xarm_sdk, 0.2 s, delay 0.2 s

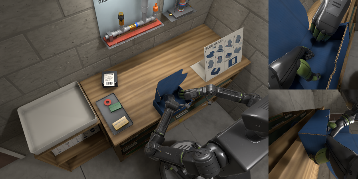R 465 -118 806, 71 1 -71, -1 100 0, 7, tips 16 37 124, 21 58 124, 4 59 125, -13 58 121, -27 58 109. L 452 11 797, 1 -1 -100, -79 61 -1, 66, tips 14 -4 124, 21 -85 125, 4 -84 125, -12 -85 122, -27 -88 109. Base. Camera 98 551 1990, 43 -28 -86, -53 -85 0
right.set_servo_cartesian([464.6, -118.4, 805.6, 179.8, 45.1, -179.7])
right.set_gripper_position(61)
right.move_thumb(15.6, 36.6, 123.7)
right.move_index(21.1, 57.7, 124.3)
right.move_middle(4.1, 59.2, 124.5)
right.move_ring(-12.6, 58.3, 121.3)
right.move_little(-27.4, 58.2, 109.2)
left.set_servo_cartesian([452.4, 11.2, 796.5, -179.3, -0.3, -127.7])
left.set_gripper_position(583)
left.move_thumb(14.1, -3.8, 123.7)
left.move_index(20.7, -84.9, 125.3)
left.move_middle(4.1, -84.3, 124.6)
left.move_ring(-12.4, -85.1, 121.9)
left.move_little(-27.0, -88.0, 109.4)
base.move(0.0, 0.0, 0.0)

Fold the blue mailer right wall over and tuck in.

right.set_servo_cartesian([459.0, -118.8, 822.8, 181.4, 42.1, -178.1])
right.set_gripper_position(46)
right.move_thumb(15.3, 35.8, 123.4)
right.move_index(21.5, 58.6, 123.6)
right.move_middle(4.0, 60.4, 124.4)
right.move_ring(-12.8, 59.0, 121.1)
right.move_little(-27.4, 58.8, 109.3)
left.set_servo_cartesian([450.3, 15.8, 774.1, -180.1, -0.2, -127.5])
left.set_gripper_position(449)
left.move_thumb(15.1, -11.8, 124.7)
left.move_index(20.7, -81.9, 125.3)
left.move_middle(4.1, -82.5, 124.7)
left.move_ring(-13.2, -86.8, 121.5)
left.move_little(-27.2, -88.2, 109.3)
base.move(0.0, 0.1, 0.0)
